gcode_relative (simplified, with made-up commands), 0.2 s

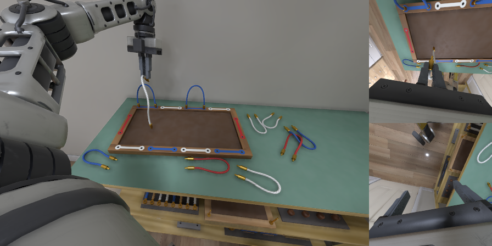R 300 -290 1054, 0 0 -100, 56 83 0, 110. L 439 464 1092, -27 -8 -96, 29 -96 0, 11. Base. Head 35 41. Camera 108 49 1300, 61 44 -66, 58 -81 0

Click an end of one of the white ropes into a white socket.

T2 G91 G1 X0.0 Y0.0 Z0.0 A0.0 B0.0 C0.0 S0.1
